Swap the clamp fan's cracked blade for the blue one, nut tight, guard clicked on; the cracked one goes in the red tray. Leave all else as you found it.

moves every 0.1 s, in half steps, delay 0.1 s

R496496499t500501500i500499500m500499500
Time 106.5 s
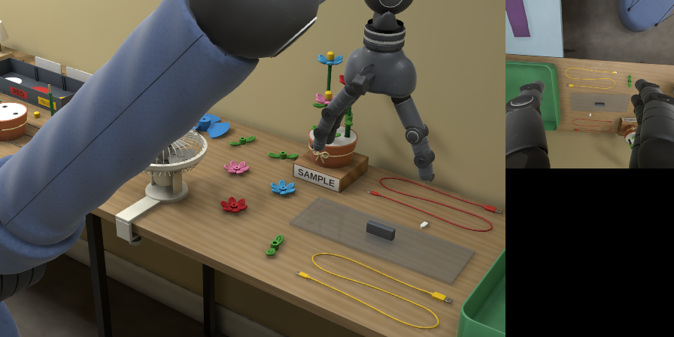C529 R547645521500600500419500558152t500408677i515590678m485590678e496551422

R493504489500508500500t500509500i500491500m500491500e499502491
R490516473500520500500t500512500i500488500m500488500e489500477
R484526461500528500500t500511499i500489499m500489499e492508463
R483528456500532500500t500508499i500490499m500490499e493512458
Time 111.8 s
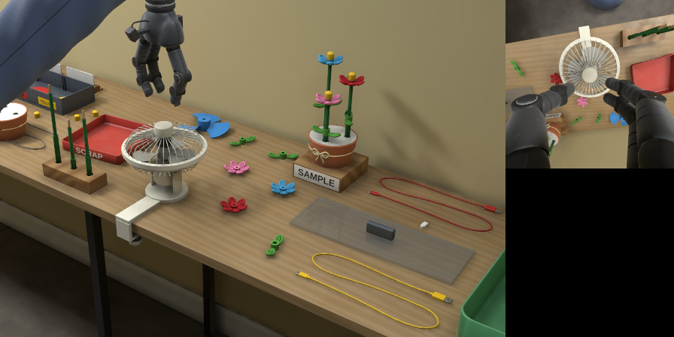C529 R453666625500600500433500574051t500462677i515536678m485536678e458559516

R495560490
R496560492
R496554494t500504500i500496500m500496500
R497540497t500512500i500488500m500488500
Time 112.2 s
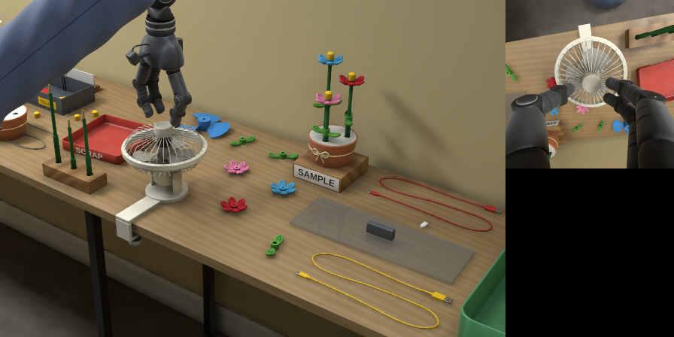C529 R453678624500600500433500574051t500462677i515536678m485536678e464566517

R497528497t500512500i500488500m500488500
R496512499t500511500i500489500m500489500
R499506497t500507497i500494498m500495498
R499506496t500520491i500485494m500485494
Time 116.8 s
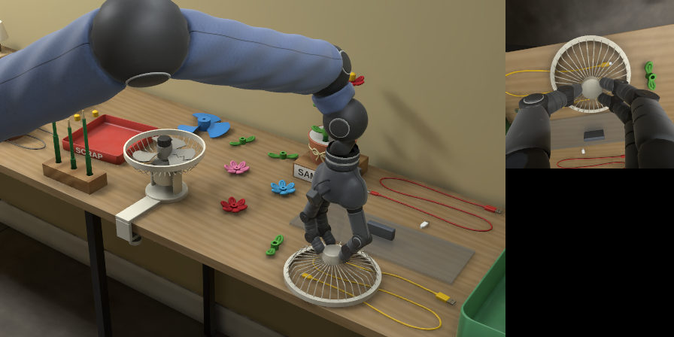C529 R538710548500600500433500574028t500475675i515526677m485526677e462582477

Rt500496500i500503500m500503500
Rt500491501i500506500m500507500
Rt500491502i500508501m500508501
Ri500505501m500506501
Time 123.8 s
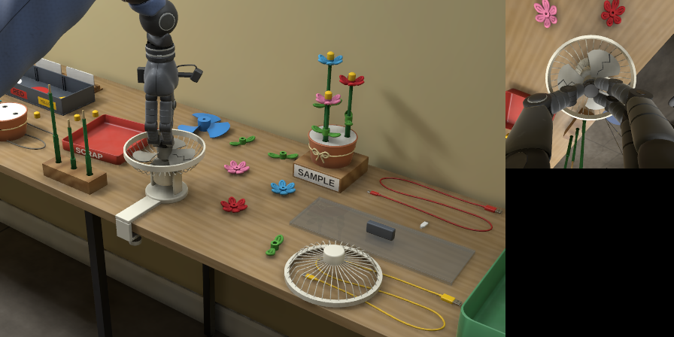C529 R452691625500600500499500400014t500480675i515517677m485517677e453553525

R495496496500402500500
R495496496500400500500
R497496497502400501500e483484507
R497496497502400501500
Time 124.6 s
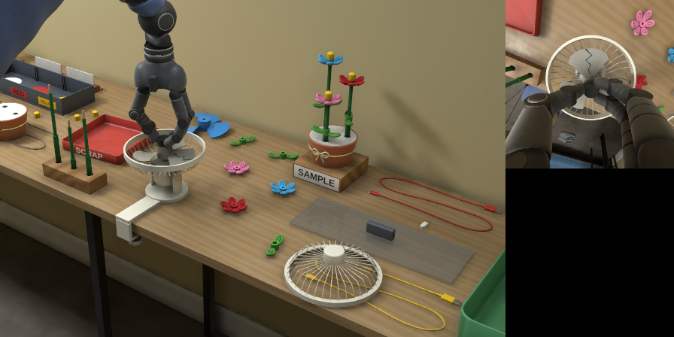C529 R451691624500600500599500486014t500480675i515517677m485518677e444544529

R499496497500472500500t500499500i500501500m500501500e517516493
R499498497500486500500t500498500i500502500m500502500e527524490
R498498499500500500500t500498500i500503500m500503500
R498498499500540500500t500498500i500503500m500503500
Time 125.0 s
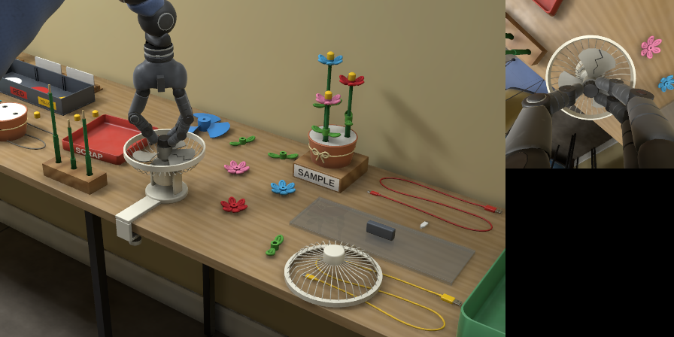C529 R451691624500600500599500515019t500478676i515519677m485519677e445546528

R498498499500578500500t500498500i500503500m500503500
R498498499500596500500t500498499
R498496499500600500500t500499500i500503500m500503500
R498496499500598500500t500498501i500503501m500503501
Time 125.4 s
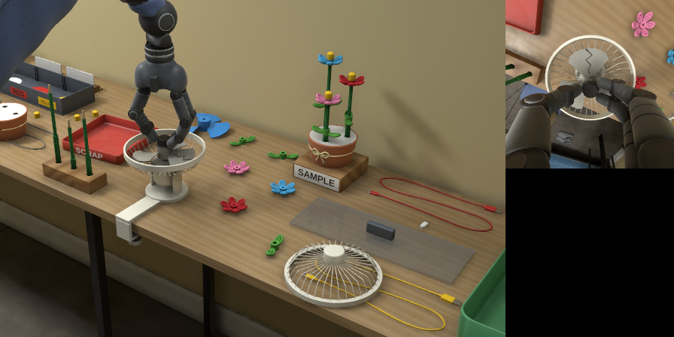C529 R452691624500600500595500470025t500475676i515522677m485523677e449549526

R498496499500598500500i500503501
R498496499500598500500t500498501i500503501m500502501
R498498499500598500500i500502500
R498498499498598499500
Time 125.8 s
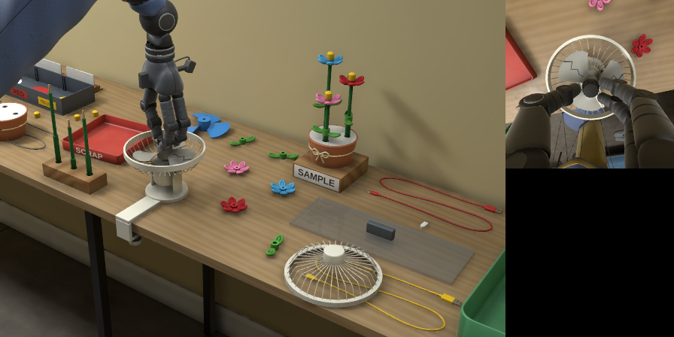C529 R452691625500600500553500415030t500473676i515525678m485525678e454554524

R498498499498600499500e519520500
R500496500500598500500
R501496498501598498500
R499496497500598500500
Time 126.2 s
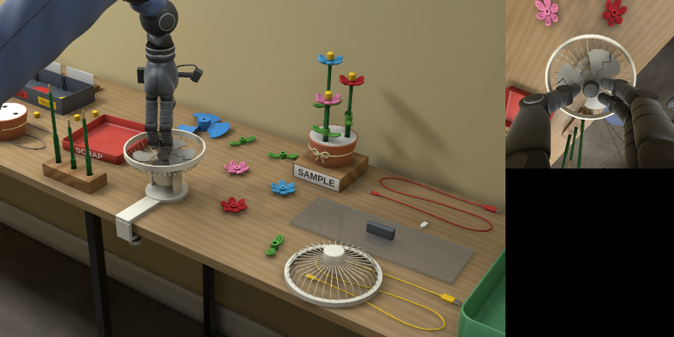C529 R452691625500600500484500401031t500472677i515526678m485526678e458558523

R498498499500598500500
R499498497500600500500e517518500
R499498497498598499500
R499496497498598499500
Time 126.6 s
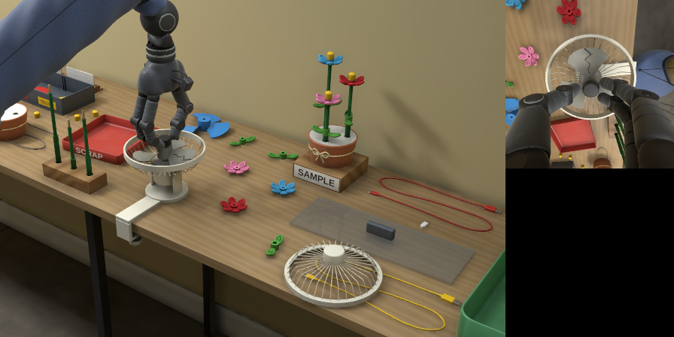C529 R452691625500600500423500436031t500472677i515526678m485526678e462563522

R499496497500598500500
R499496497500598500500
R497496497500598500500
R496498499500598500500
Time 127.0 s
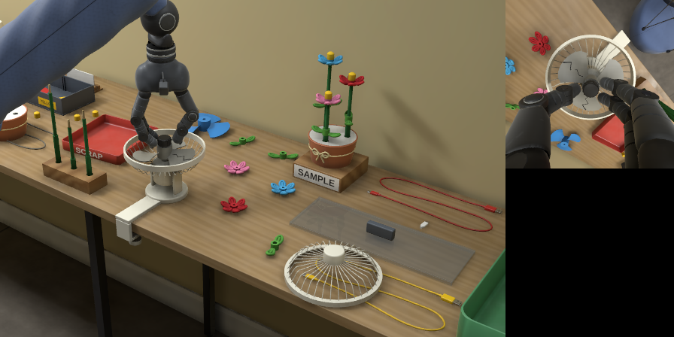C529 R452691624500600500400500501031t500472677i515526678m485526678e465567521

R496498499500598500500e504508499
R499498497500596500500e495496502
R497496497498594499500
R497496497500596500500
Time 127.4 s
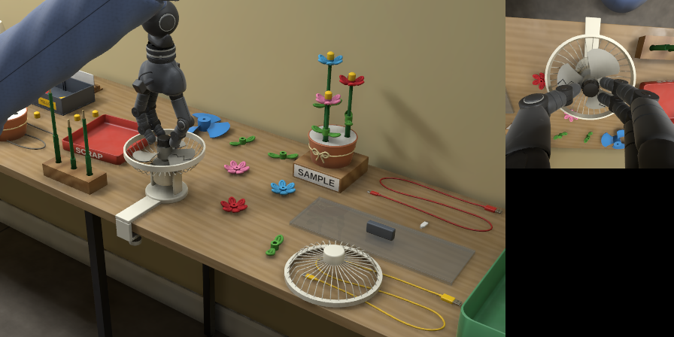C529 R452691624500600500425500566031t500472677i515526678m485526678e466568521

R497498497500596500500t500502500i500499500m500498500
R499498497500574500500t500505500i500490500m500495500
R496496499500540500500m500495500
R496496499500516500500t500505500i500495500m500495500
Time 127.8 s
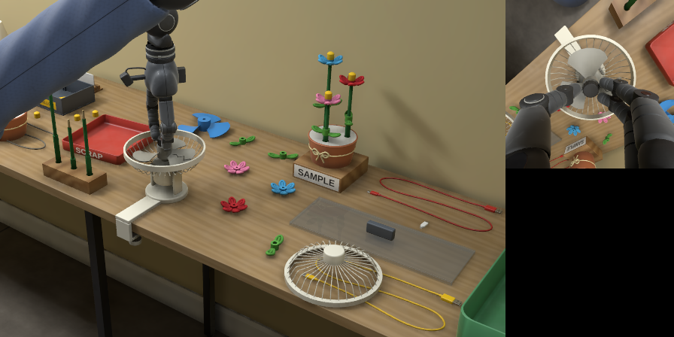C529 R452691624500600500478500598027t500474677i515524678m485524678e468571520

Rt500501500m500495500
Rt500507497i500494498m500495498
Rt500517493i500486495m500488495
Rt500518493i500485495m500488495
Rt500521491i500483493m500486494
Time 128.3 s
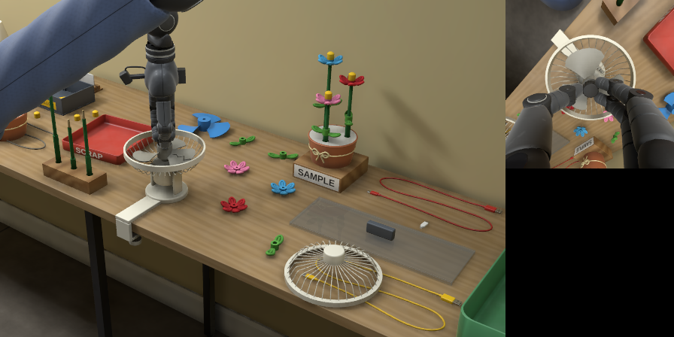C529 R452691624500600500485500599017t500478676i515518678m485518677e469572520

Rt500524489i500481492m500483493
R498494499t500525489i500480492
Rm500483493
Rt500526488i500479491m500482493
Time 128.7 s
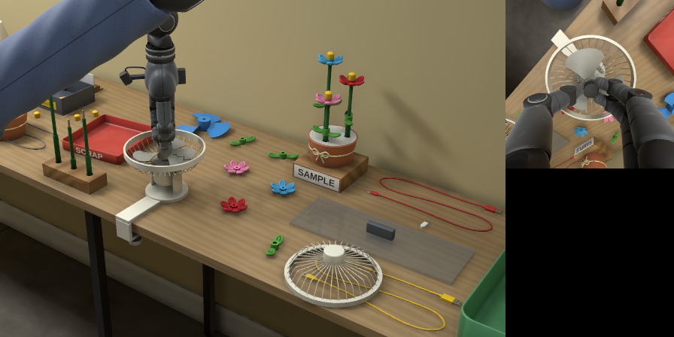C529 R452691624500600500485500599015t500479676i515517678m485517677e469572520

Rt500529485i500476489m500479491
Rt500532483i500473488m500476490
R498494499501490498500t500534481i500472486m500475488
R498494499501454498500i500472487e494490500
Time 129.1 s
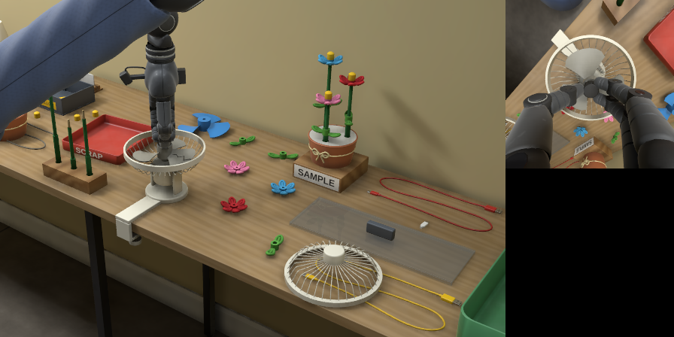C529 R452691624500600500485500599014t500480676i515517677m485517677e469572520

R498494499500420500500t500534482m500476489
R498492499500402500500
R498492499500398500500e487482502
R498494499500398500500e486480504
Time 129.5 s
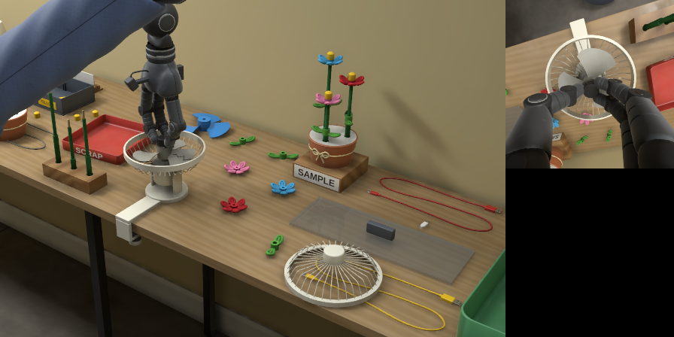C529 R452691624500600500434500575014t500480675i515517677m485517677e467569520

R497494501500398500500
R497492501502398501500
R496494501502398501500e484482503
R496494499500396500500
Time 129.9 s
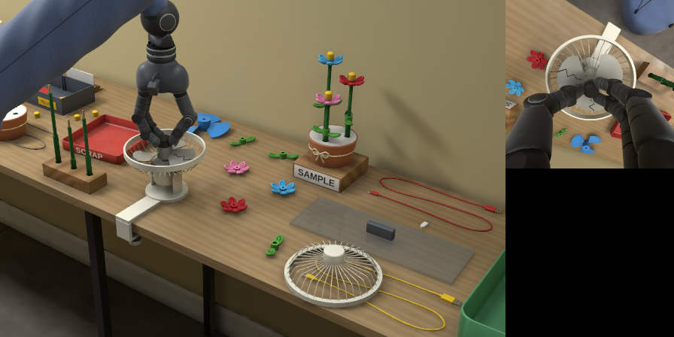C529 R452691624500600500401500512014t500480675i515517677m485517677e464565521

R496492499501396498500
R496494499503398499500
R496494499502398501500
R494492498500398500500e484480509
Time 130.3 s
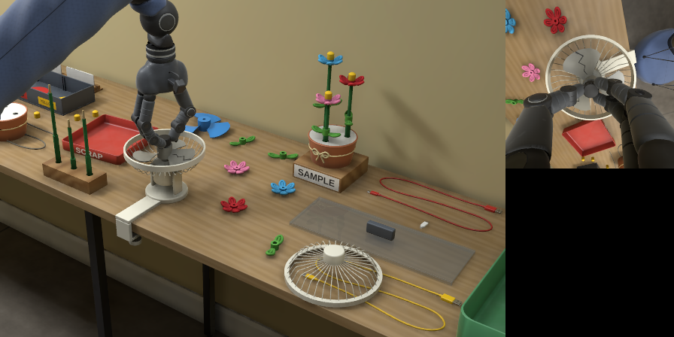C529 R452691625500600500419500442014t500480675i515517677m485517677e460560522

R494494498500398500500e480476510
R494494498500398500500
R495492496500396500500
R495494496500396500500
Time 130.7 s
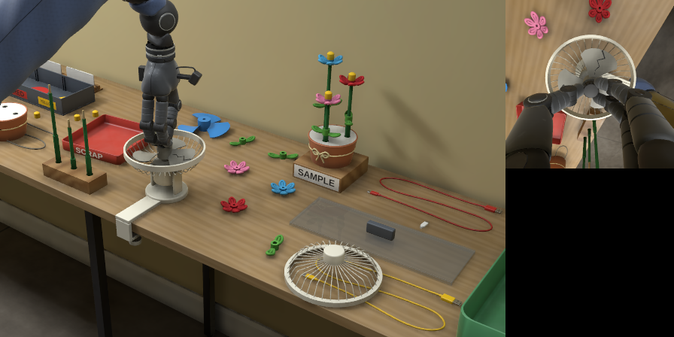C529 R452691625500600500479500402014t500480675i515517677m485517677e456556524

R495494496502398501500
R495494496502398501500
R495494496500400500500e480480508
R495494496500398500500
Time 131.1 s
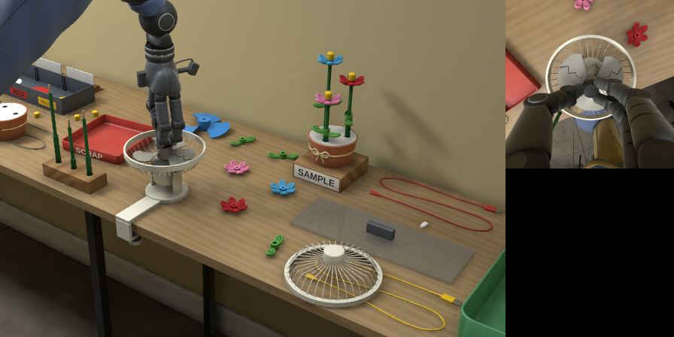C529 R452691625500600500550500414014t500480675i515517677m485517677e452552525

R497494497500398500500
R498494495500396500500t500532483
R498494495500398500500e480480510
R498494495500402500500t500526487i500477490m500481492
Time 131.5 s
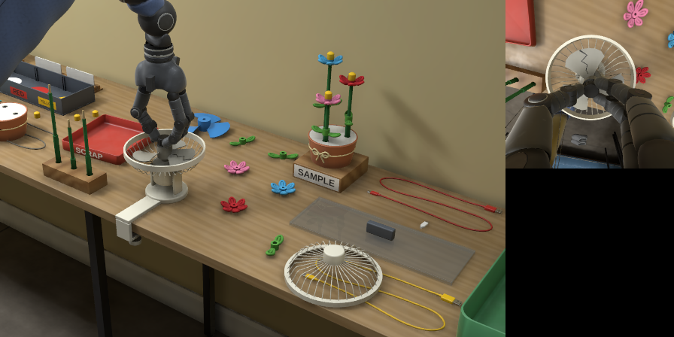C529 R451691624500600500596500471014t500480675i515517678m485517677e447548527

R499494497500430500500t500511496i500491497m500493498e497496503
R499494497500464500500t500499500i500501500m500501500e515514494
R499494497500482500500t500498500i500502500m500502500e524522491
Rt500498500i500503500m500503500e526522492
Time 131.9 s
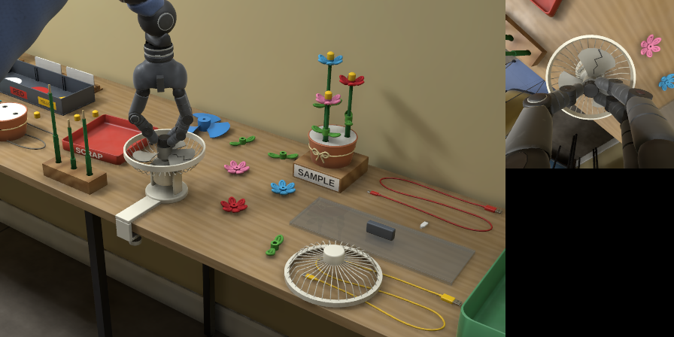C529 R452691624500600500599500513018t500478676i515519678m485518678e446546527

R498496499500528500500t500497500i500503500m500504500
R496496499500570500500t500495500i500507500m500507500
R496498499500592500500t500495500
R498498499500598500500t500498500
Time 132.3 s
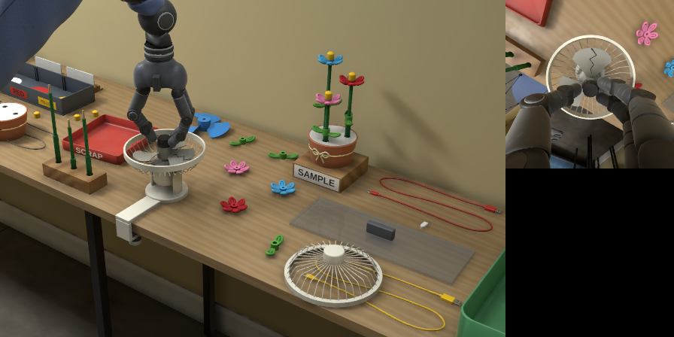C529 R451690624500600500599500484028t500473676i515524678m485524678e450550525

R500496500500598500500
R497496501500598500500
R498498499500598500500
R498498499500598500500e519520500
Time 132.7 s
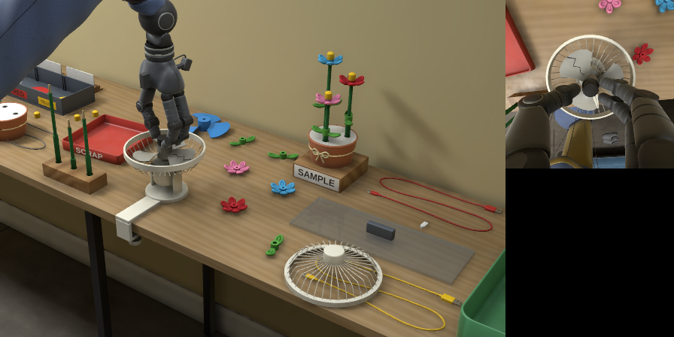C529 R452690624500600500564500423032t500472676i515527678m485526678e455554524

R498496499500598500500
R498496499500600500500
R500496500500600500500
R501498498498598499500
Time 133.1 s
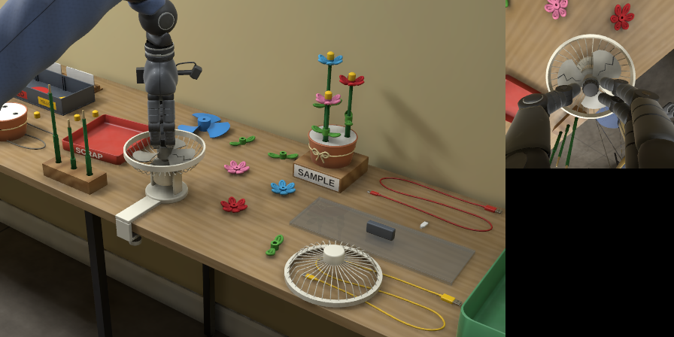C529 R452690624500600500498500400032t500472676i515527678m485526678e458558523

R501498498498598499500
R498496499500598500500e516520497
R499496497500598500500
R499496497500598500500
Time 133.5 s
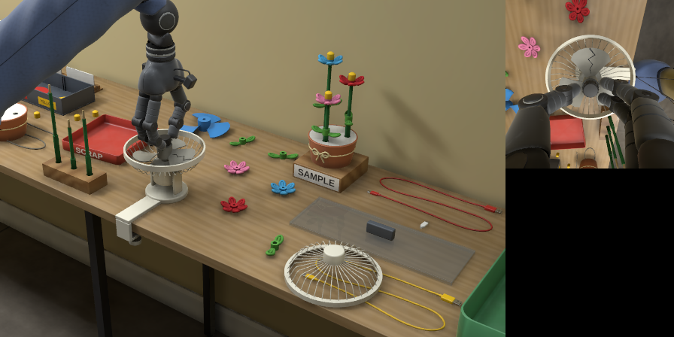C529 R452690625500600500434500425032t500472676i515527678m485526678e462563522

R499498497500598500500
R499498497500598500500
R497496497498598499500
R497496497498598499500e512514502
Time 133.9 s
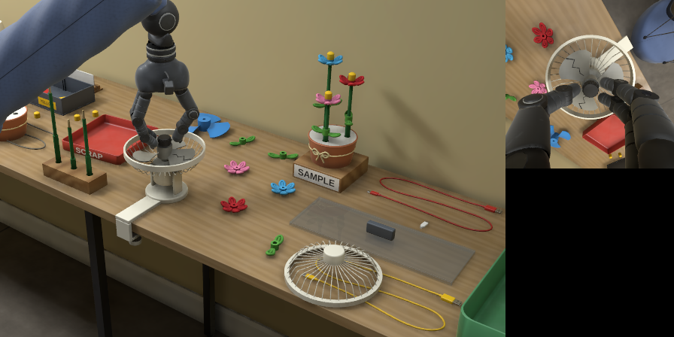C529 R452691624500600500401500487032t500472676i515527678m485526678e465567520

R496498499500596500500e499498502
R497498497500596500500
R497496497500596500500
R499496497500598500500e514522496
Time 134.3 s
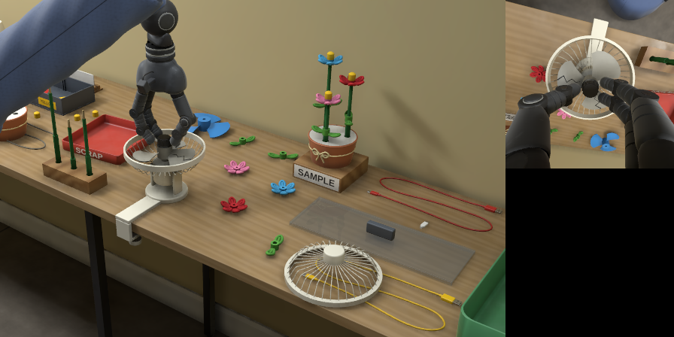C529 R452690624500600500415500553032t500472676i515527678m485526678e466568520

R499498497500598500500
R496496499500598500500
R496496499500582500500t500506501i500492500m500494501
R496496499500550500500t500502500i500497499m500499500
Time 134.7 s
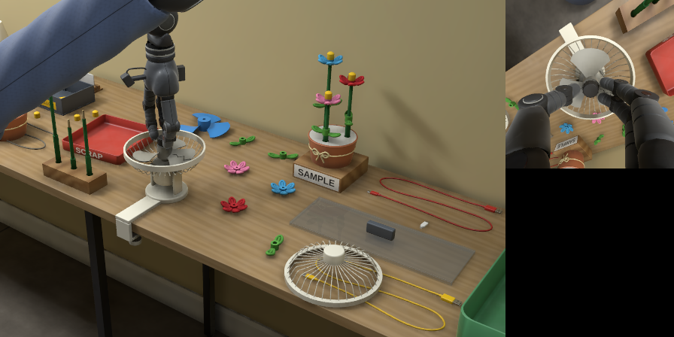C529 R452690624500600500470500595031t500472676i515527678m485526678e469572520

R496496499500524500500t500513496i500489497m500490497
Rt500505500i500495500m500495500
Rt500498501i500497501m500497501
Rt500506498i500497499m500497499
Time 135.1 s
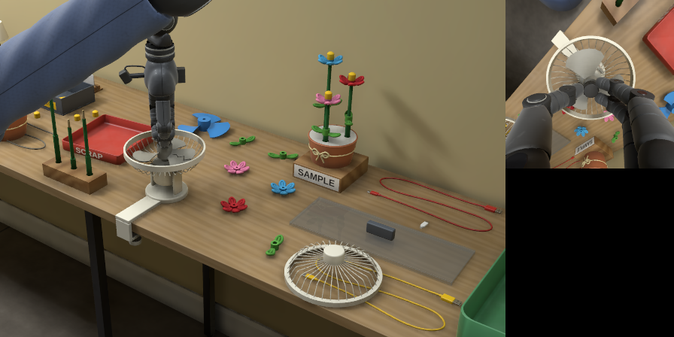C529 R452690624500600500486500599019t500478676i515519678m485520677e470573519

Rt500521490i500486494m500487494
Rt500534482i500477489m500477489
R498498499500496500500t500534481i500476488m500476489
R500496500501464498500t500534482i500475489m500475489
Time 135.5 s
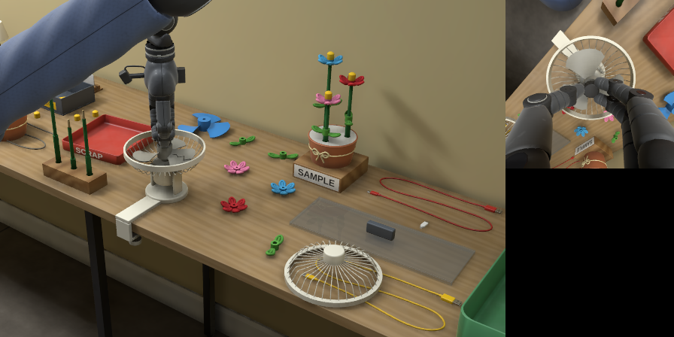C529 R452691624500600500486500599015t500480675i515517676m485518676e470573519

R500496500501428498500i500476489e490484503
R499496502500406500500
R499496502500398500500
R499496502500394500500
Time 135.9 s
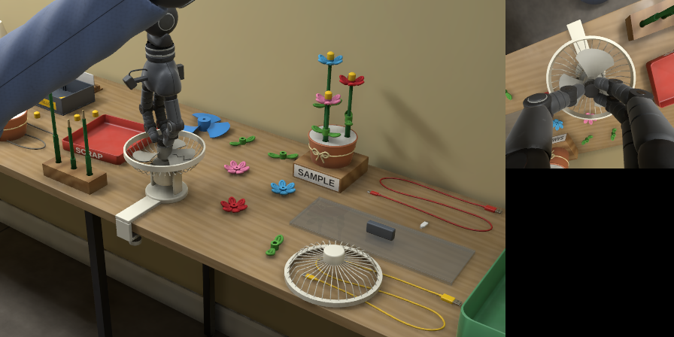C529 R452691624500600500439500579014t500481675i515517676m485518676e468571520

R497496501500396500500e485480506
R497496501500396500500
R495496502501396498500
R496496501501394498500
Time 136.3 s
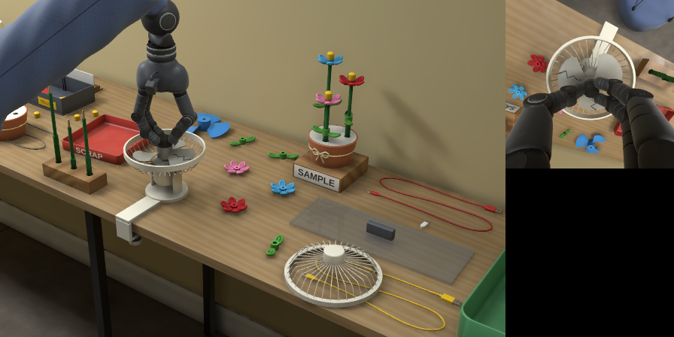C529 R453690624500600500402500518014t500481675i515517676m485518676e465566521

R496496501500396500500
R494496500500396500500e485482506
R494496500500396500500
R494496500502396501500
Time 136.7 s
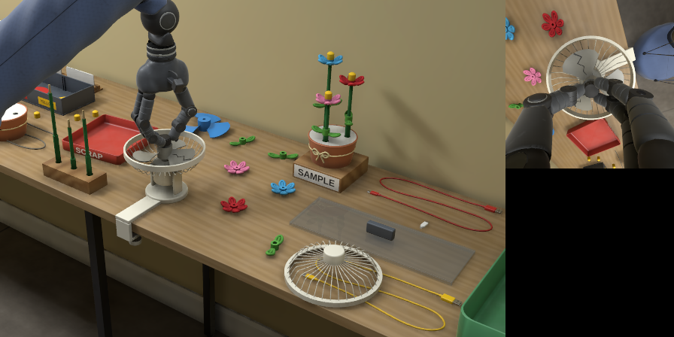C529 R453690624500600500416500446014t500480675i515517676m485518676e462562522

R494496498502396501500e486484504
R492496497502396501500
R492496497501396498500
R492496497500396500500
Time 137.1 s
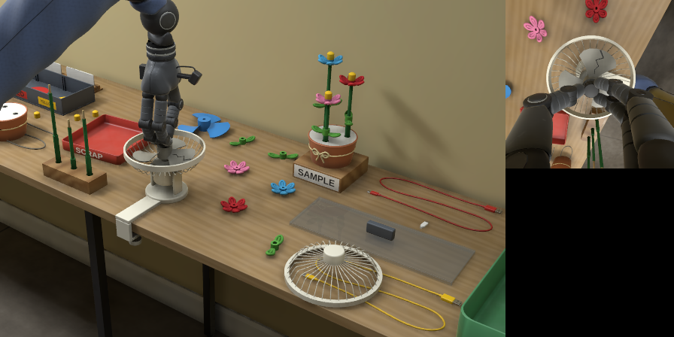C529 R452690625500600500473500404014t500481675i515517676m485518676e458558523

R493496496500396500500
R493496496502398501500e482482504
R496496494502398501500
R496496494500396500500
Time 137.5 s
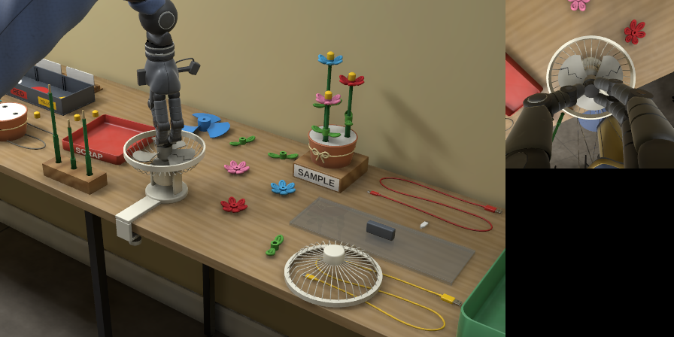C529 R452690625500600500545500411014t500481675i515517676m485518676e454553525

R496496494500396500500
R496496494500396500500
R498496495500398500500
R498496495500396500500t500531484i500477490m500477490e482484509
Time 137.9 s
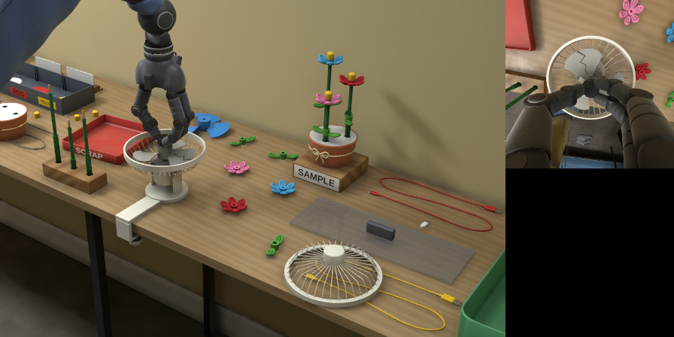C529 R451690625501600500594499465014t500481675i515517676m485518676e449549526

R498496495499420502500t500516494i500489496m500488496
R499496496499452502500t500499500i500500501m500500501e508508496
R499498496502476501500t500498500i500501500m500501500e525522489
R499498496502484501500t500498500i500502500m500503500e529526489
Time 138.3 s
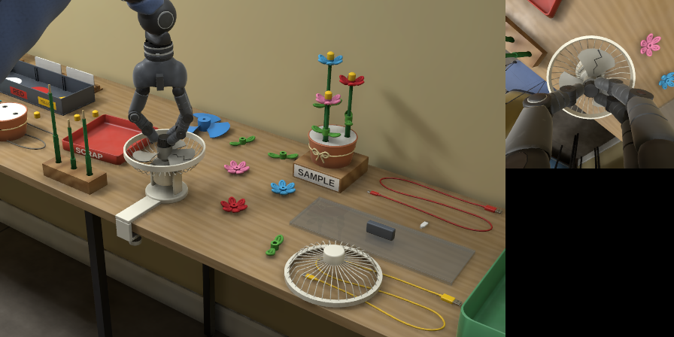C529 R451690624500600500599500512017t500478676i515518677m485519677e447547527

R497498497500514500500t500498499i500503499m500504499
R496498499500558500500
R498498499500590500500i500502500
R498496499500598500500i500501500
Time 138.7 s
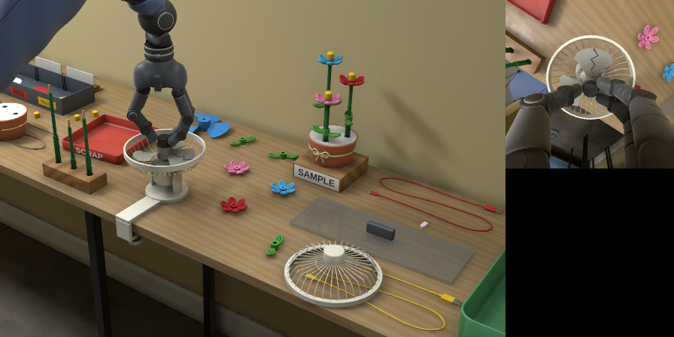C529 R451690624500600500599500489023t500476675i515521676m485522676e451551525

R498496499500598500500
R498496499500598500500i500502500
R498498499500598500500t500499501i500503501m500501501
R498498499498598499500
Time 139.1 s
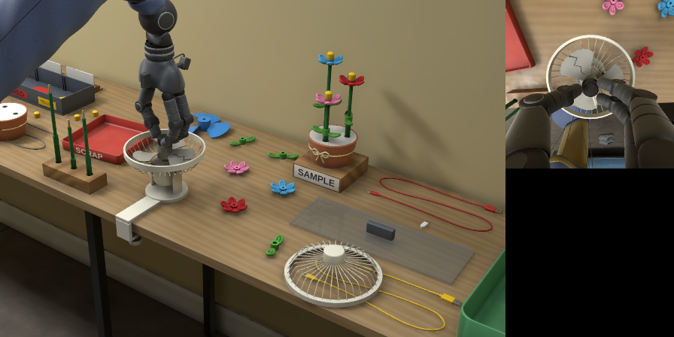C529 R452690624500600501569500427024t500476675i515522676m485523676e456555523

R497498501498600499500m500501501
R498498499500598500500t500499501i500502501m500501501
R501498498500598500500t500498501m500502501
R501496498500598500500e516520497
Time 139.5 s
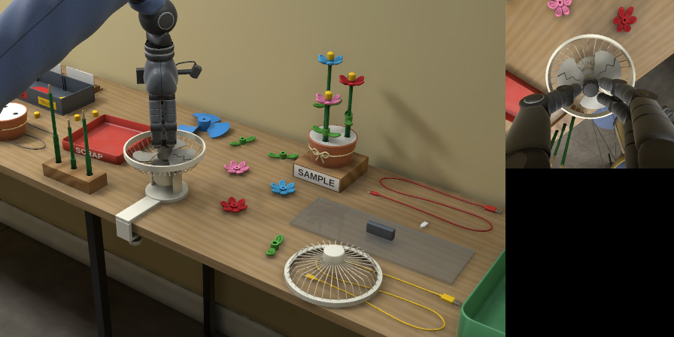C529 R452690624500600500504500400028t500474676i515525678m485525678e460560522

R498496499500598500500i500501500
R498496499500598500500t500499500i500501500m500501500
R499496497500598500500i500501500
R501498498498598499500
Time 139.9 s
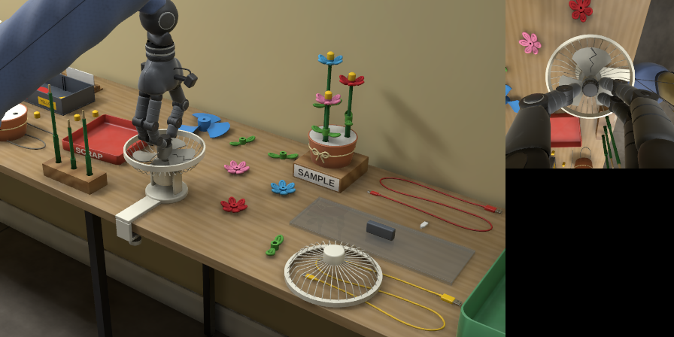C529 R452690625500600500438500422031t500473676i515526678m485526678e463564521

R499498497498598499500
R499496497500598500500e513520498
R497496497500596500500e503506497
R497498497500596500500e499500502
